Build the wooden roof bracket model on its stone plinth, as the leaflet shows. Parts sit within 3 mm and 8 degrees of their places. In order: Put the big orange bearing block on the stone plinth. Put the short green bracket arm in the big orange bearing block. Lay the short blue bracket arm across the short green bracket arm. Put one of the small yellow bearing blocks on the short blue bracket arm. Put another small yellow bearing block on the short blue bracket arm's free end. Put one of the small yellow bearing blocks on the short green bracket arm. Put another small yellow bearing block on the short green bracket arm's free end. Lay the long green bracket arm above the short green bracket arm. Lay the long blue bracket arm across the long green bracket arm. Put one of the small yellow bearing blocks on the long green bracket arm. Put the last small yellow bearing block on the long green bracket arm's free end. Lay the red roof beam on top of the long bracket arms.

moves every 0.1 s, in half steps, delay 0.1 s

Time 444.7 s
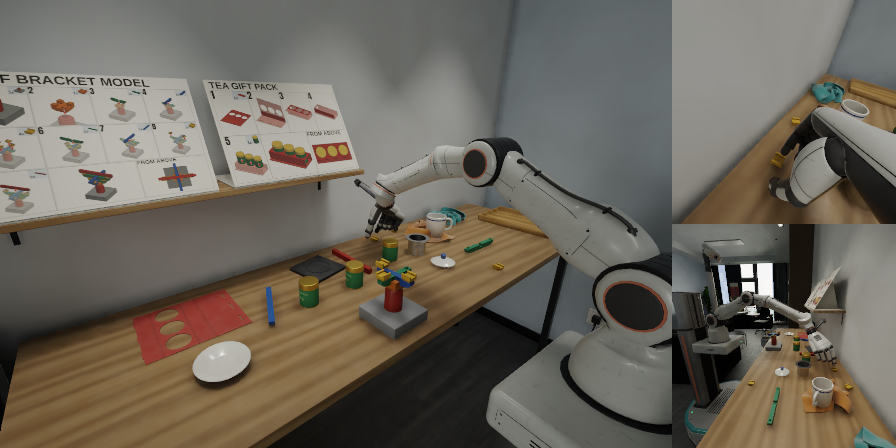C520 R538620564466589530567500574026t521533677i521600678m509562605r486557594l470555584e584530429

R515512525509514508500
R507508512506508503500
hold
R500498497
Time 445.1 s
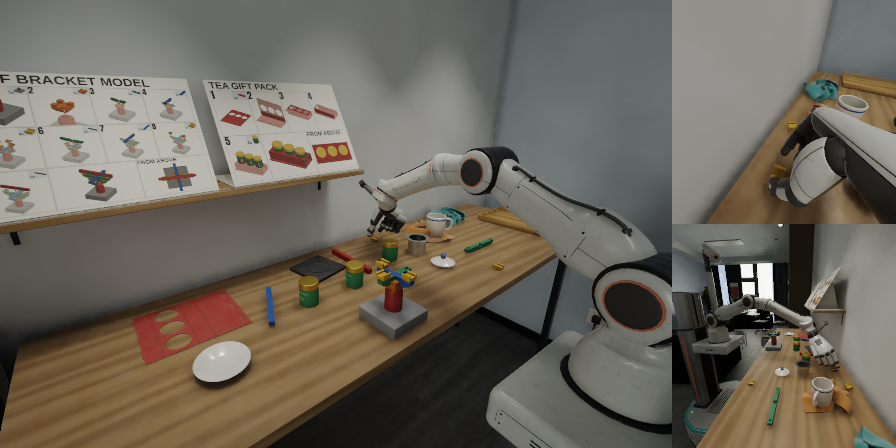C520 R540622568465587536572500570026t521533677i521600678m509562605r486557594l470555584e584533430

hold
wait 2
R501498496
R500498494
hold
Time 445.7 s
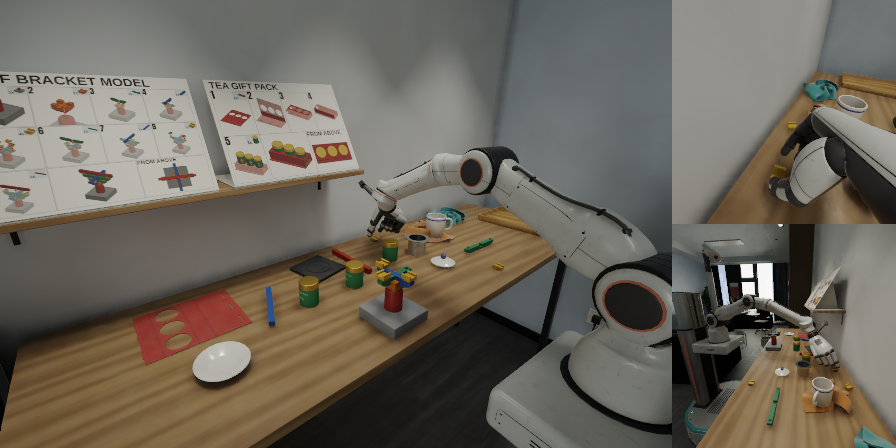C520 R540622568465587536572500570026t521533677i521600678m509562605r486557594l470555584e584533430

hold
hold
R501512499
R500524497
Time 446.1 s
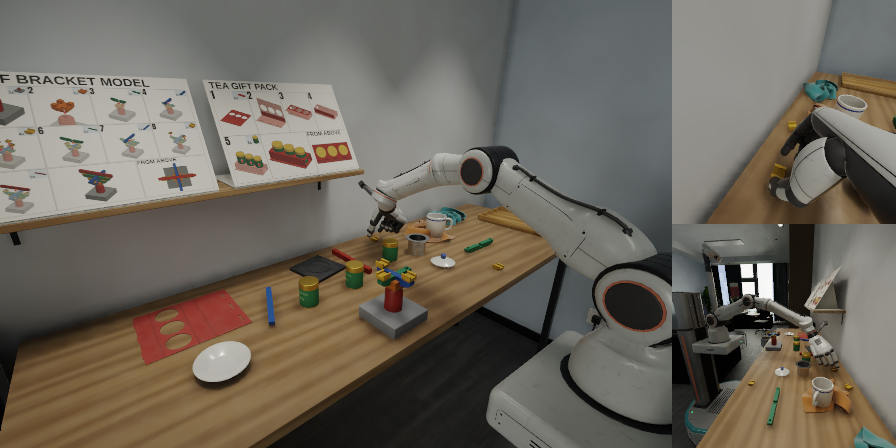C520 R540623567465587536572499570026t521533677i521600678m509562605r486557594l470555584e584533430

R500530497501500501500
R500524497t501503500i500496500
R503516497t501505500i500493500
R501506499t500505500
